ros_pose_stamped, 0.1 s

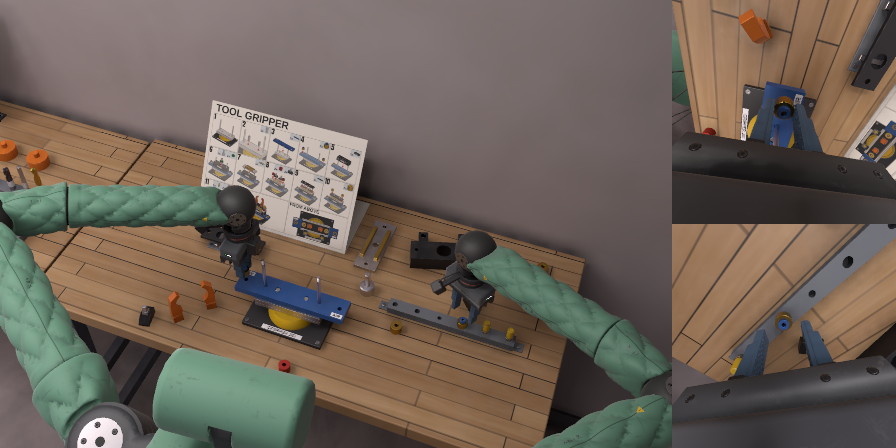R 753 -205 77, 0 0 -100, 51 86 0, 43. L 654 302 118, 0 0 -100, 100 0 0, 24. Base. Camera -379 -325 1566, 63 24 -74, 36 -93 0
right_pose: {position: {x: 0.7530, y: -0.2047, z: 0.0765}, orientation: {x: 0.264, y: 0.965, z: -0.002, w: 0.001}}
right_gripper: {position: 0.0428}
left_pose: {position: {x: 0.6538, y: 0.3019, z: 0.1179}, orientation: {x: 0.708, y: 0.706, z: 0.002, w: 0.002}}
left_gripper: {position: 0.0241}
base: {forward: 0.0000, left: 0.0000, turn_left: 0.000}

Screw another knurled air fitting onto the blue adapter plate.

right_pose: {position: {x: 0.7532, y: -0.2070, z: 0.0761}, orientation: {x: 0.264, y: 0.965, z: -0.001, w: 0.000}}
left_pose: {position: {x: 0.6541, y: 0.2997, z: 0.1182}, orientation: {x: 0.708, y: 0.706, z: 0.001, w: 0.001}}
left_gripper: {position: 0.0014}
